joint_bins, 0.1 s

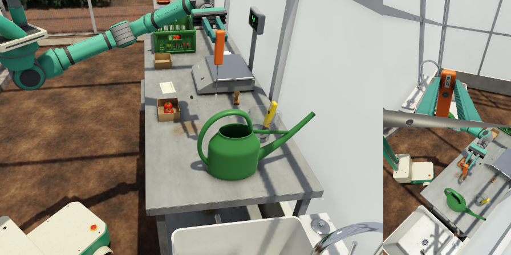R joints 17 97 62 51 37 72 56, 465 -673 1422, -61 -76 -21, -78 63 0, 31. Camera -404 -1224 1826, 62 48 -62, 61 -79 0

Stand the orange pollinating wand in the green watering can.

133 119 123 126 125 120 136 3
